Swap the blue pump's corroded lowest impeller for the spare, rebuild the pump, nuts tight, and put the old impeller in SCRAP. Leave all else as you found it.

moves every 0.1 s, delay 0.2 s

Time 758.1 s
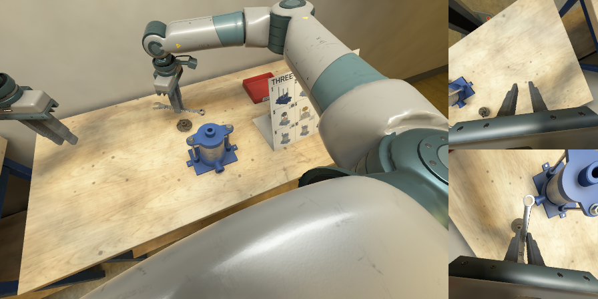C560 R453632378500600501490501401017e538555373 L379611328501600500400501499029e341540251 E472560

R491482465500428499500
R491481465500428499500e483487498
R491481465499428499500e482485498
R492481465499428500500
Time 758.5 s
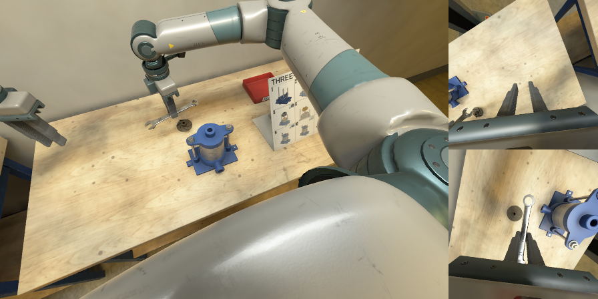C560 R449627367500600501564501423017e534551373 L373611327500600500400500496029e340540248 E472560

R492482465499428500500
R492481465500428500500
R492481465500428500500
R491481465500428499500
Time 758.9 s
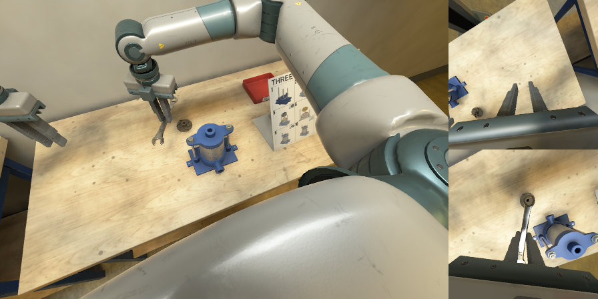C560 R446621356500600500600500493017e530547373 L373612327500600500400500496029e340540248 E472560

R491481465500428499500
R491482465500428500500
R492483465500428500500
R493490467500432500500e480493494
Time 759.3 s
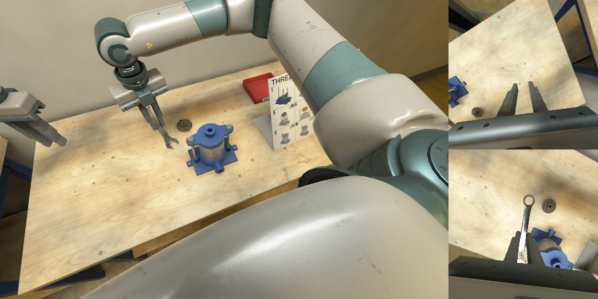C560 R443616345500600500575500567017e523543371 L373612327500600500400500496029e340540248 E472560

R494502471500440499500
R495516478500454500500
R498527487499472500500
R500531494
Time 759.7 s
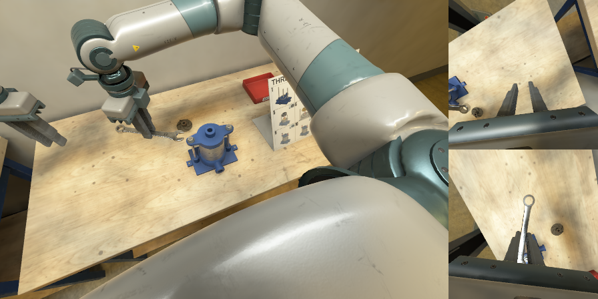C560 R440612335500600501508499600017e517541370 L373612327500600500400500496029e340540248 E472560

R501529498
R502522499
hold
hold
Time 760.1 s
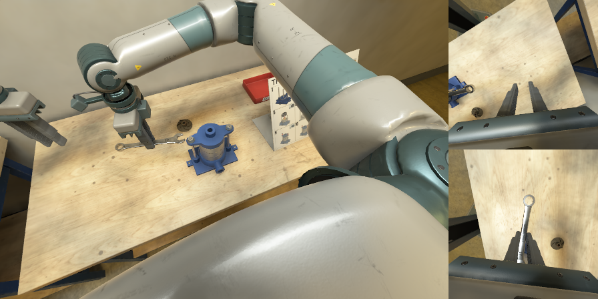C560 R439621331500600500484500599017e515547369 L373612327500600500400500496029e340540249 E472560

hold
hold
hold
hold
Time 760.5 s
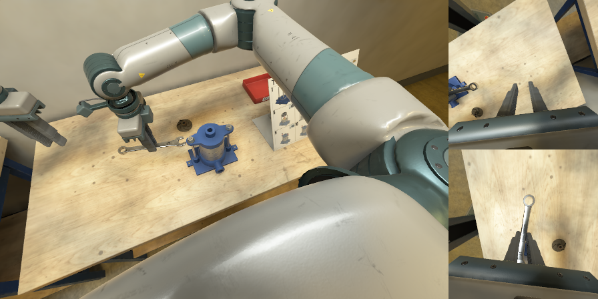C560 R439625331500600500484500599017e515549369 L373612327500600500400500496029e340540248 E472560

R502499500 L503499500
R503499500 L504499501
hold
R503499500
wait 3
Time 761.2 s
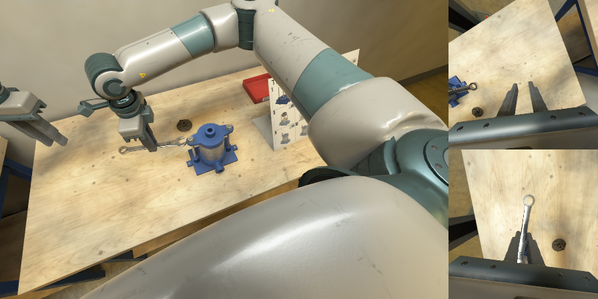C560 R439625331500600500484500599017e515549369 L374612328500600500400500496029e340540249 E472560

R502499500501500500500
R504499501
R506498502501501500500
R508498502
R509498502500501500500
R509499502
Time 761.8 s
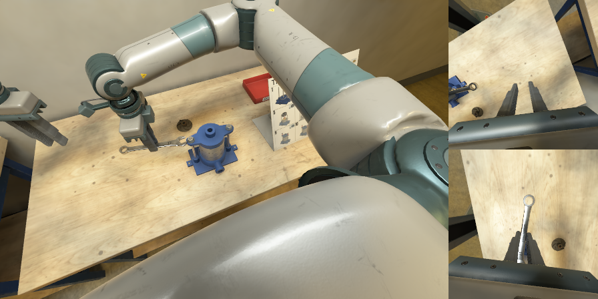C560 R440625332500600501484499599017e516549369 L374612328500600500400500496029e340540249 E472560

R508501502
R508502503
R508501503
R508500503
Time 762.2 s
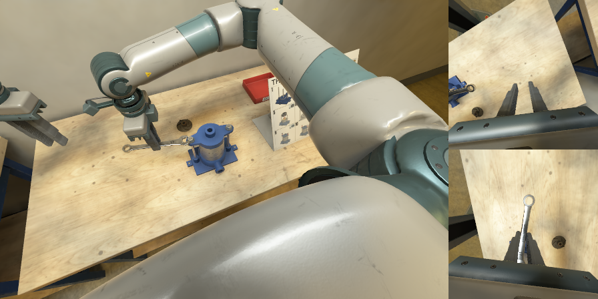C560 R442625333500600501485499599017e518549370 L374612328500600500400500496029e340540249 E472560

R508499503
R509499503
R508499503
hold
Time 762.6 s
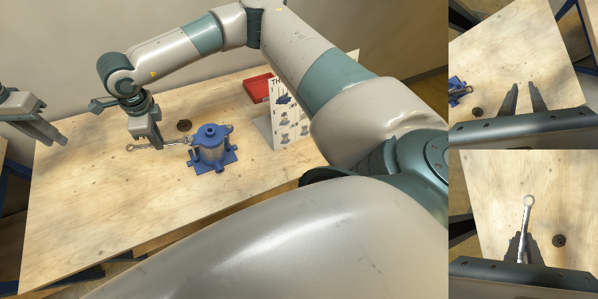C560 R444625334500600500485500599017e520549370 L374612328500600500400500496029e340540249 E472560

hold
hold
R501499508500510500500
R501499516500520500500
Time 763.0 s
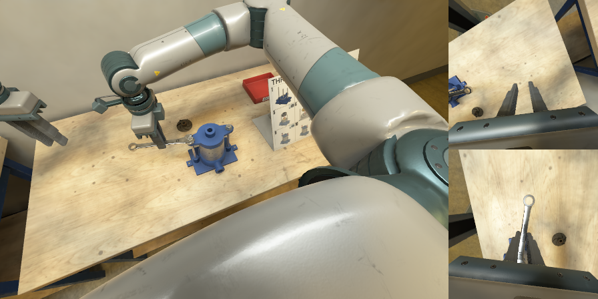C560 R446626335500600500485500599017e522549371 L374612328500600500400500496029e340540249 E472560

R501499523500529500500
R503498527501533500500
R505498527501534500500
R508498527501535501500 L502498499
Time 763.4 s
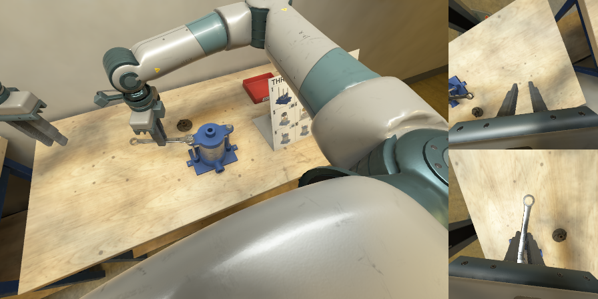C560 R446626338500600500501500600017e523550371 L374612328500600500400500496029e340540249 E472560

R510498527501535500500
R513498526501535500500
R516498525501535500500
R518498524501535500500
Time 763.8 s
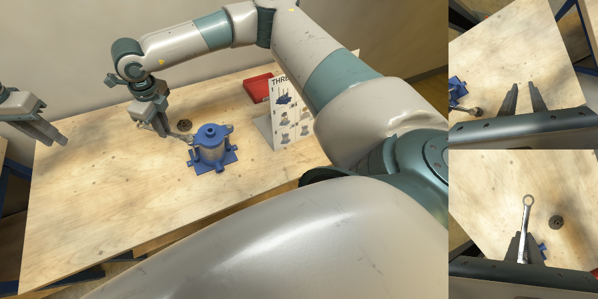C560 R447626346500600500537500593017e528550372 L374612327500600500400500496029e340540249 E472560

R520498523501535500500
R522499521501536499500
R525498519501536499500e523497503
R526498517501535499500
